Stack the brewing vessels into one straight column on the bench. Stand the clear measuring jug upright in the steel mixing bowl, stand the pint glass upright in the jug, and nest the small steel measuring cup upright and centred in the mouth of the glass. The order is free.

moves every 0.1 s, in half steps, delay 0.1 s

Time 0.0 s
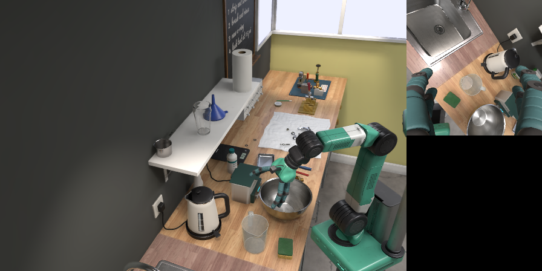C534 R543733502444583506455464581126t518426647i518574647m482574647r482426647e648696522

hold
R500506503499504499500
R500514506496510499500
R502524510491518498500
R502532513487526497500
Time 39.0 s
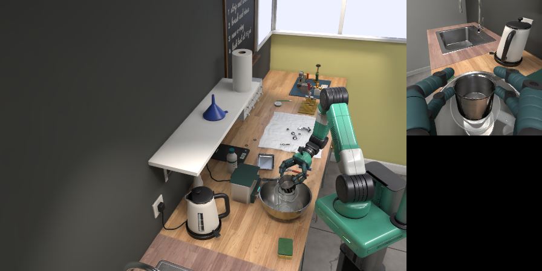C534 R584787581431538438433500574061t518461646i518539647m482541646r482459647e629692595

R506506508480488520500r500530493
R506508508480490520500m500469493
R503508508480490520500
R502508507483490517500m500468493r500531493
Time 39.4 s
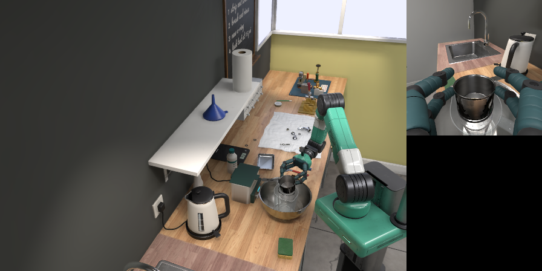C534 R585788582433520429427500569061t518461646i518539647m482541646r482459647e629703603

R502508507484490515500
R500506506488494511500
Rm500467493r500532492
hold
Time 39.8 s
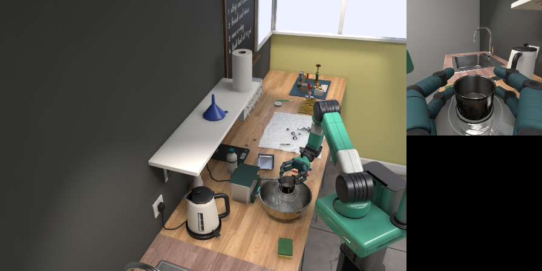C534 R585789584436505423423500564061t518461646i518539647m482541646r482459647e627714608

R501498499500500500500r500533492
Rm500466492
hold
Rr500534492
R500502500m500465492
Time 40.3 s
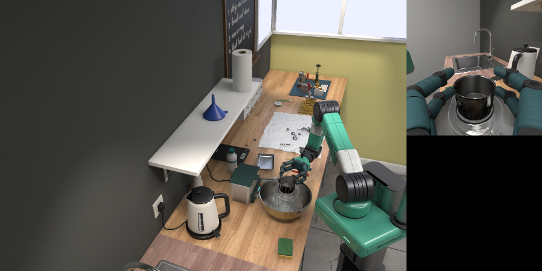C534 R585789583436504423423500564061t518461646i518539647m482541646r482459647e627714608

R499504501r500534491
R499508501r500535491
R500510500m500464491
R500512500
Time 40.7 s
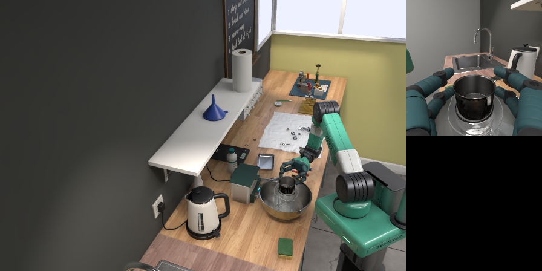C534 R585790584436504423423500564061t518461646i518539647m482541647r482459647e627715608

R500512500r500536491
R500512500
R500512500m500463491
R500512500r500537490
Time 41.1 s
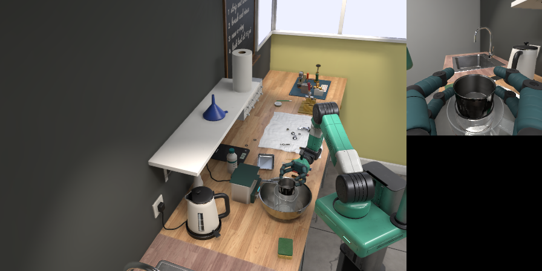C534 R585792583436504423423500564061t518461646i518539647m482541647r482459647e627718609

R500512500m500463490
R500512500
R500512500m500462490r500538490
R500512500
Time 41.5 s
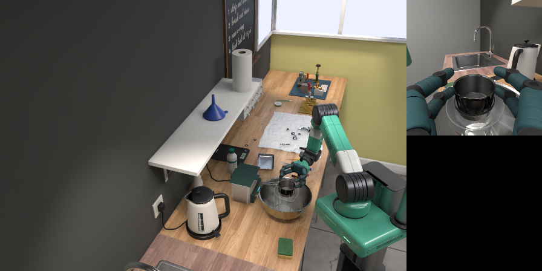C534 R585795583436504423423500564061t518461646i518539647m482541647r482459647e627720610

R500512500
R500512500r500539489
R500512500m500461489
R500512500
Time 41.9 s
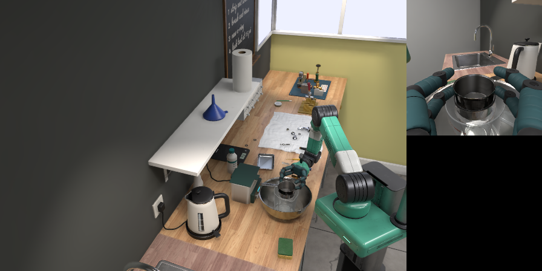C534 R585797583436504423423500564061t518461646i518539647m482541647r482459646e627722611

R500510500
R500510500m500460489r500540489
R500500500
hold
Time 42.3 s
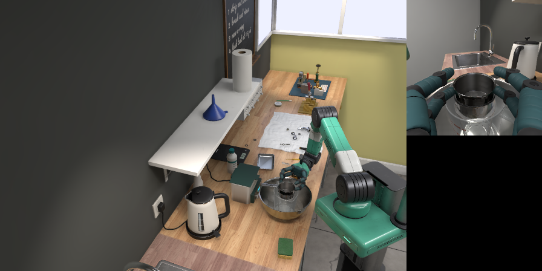C534 R585799583436503423423500564061t518461646i518539647m482540647r482460647e627724611

hold
hold
R500498500
hold
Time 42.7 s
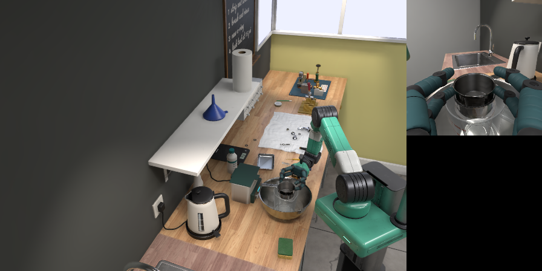C534 R585798583436504423423500564061t518461646i518539647m482540647r482460647e627723611

Rt500490500i500510500m500469493r500531493
R501500501t500487500i500513500m500474495r500526495
R503494505t500493500i500508500m500472494r500528494
R506478508t500486500i500515499m500485500r500515500
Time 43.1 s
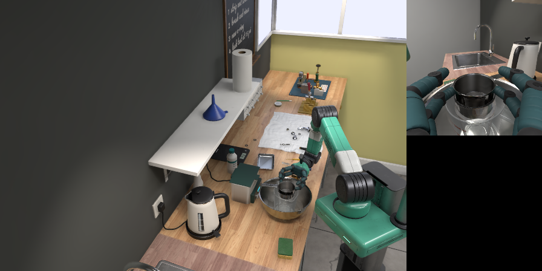C534 R586798584436504423423500564082t518451647i518549647m482540647r482459647e627723611

R509456511503500497500t500477500i500524500m500501507r500499507
R511438512509500492500t500478500i500522500m500505507r500495507
R509432511518500486500m500518503r500481503
R505442507524500481500m500526497r500473496
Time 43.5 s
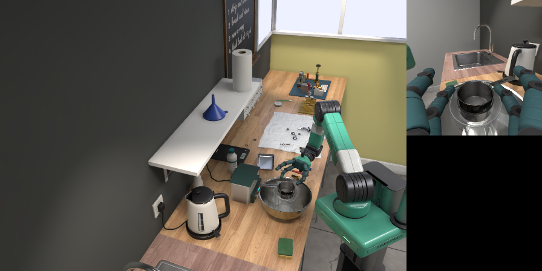C534 R587787586437512423423500564126t519426647i518573647m482548654r482451654e629709606

R503454503527500479500m500524494r500476494
R501462501527498479500m500516494r500484494
R501470501523498480500m500509496
R500480503516500485500
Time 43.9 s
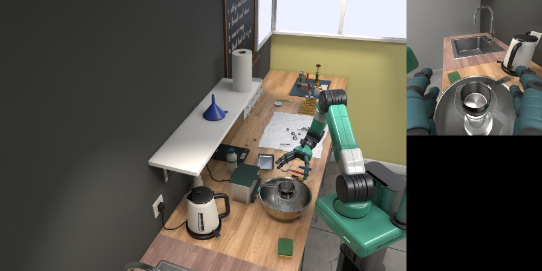C534 R588780587440533427423500563126t519426647i518574647m482571648r482429648e629695598

R501488501509500492500
R501494501505500497500
hold
hold
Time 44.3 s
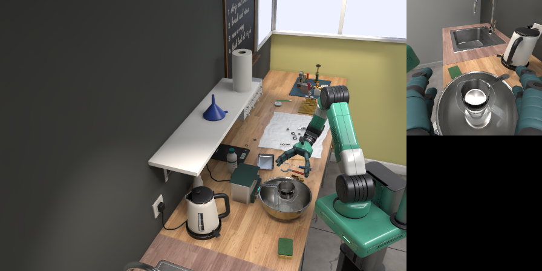C534 R588778587442541430423500563126t519426647i518574647m482574647r482426647e628688592

hold
hold
hold
hold
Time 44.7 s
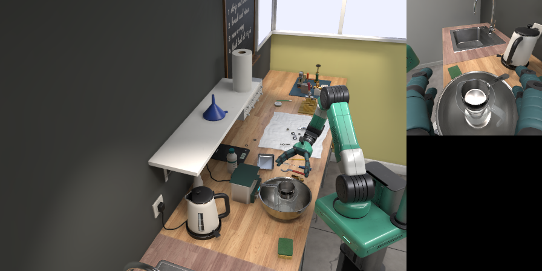C534 R588778587442541429423500563126t519426647i518574647m482574647r482426647e628688592

hold
hold
hold
hold
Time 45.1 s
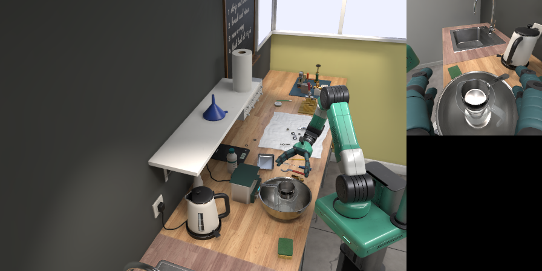C534 R588778587442541429423500563126t519426647i518574647m482574647r482426647e628688592

done
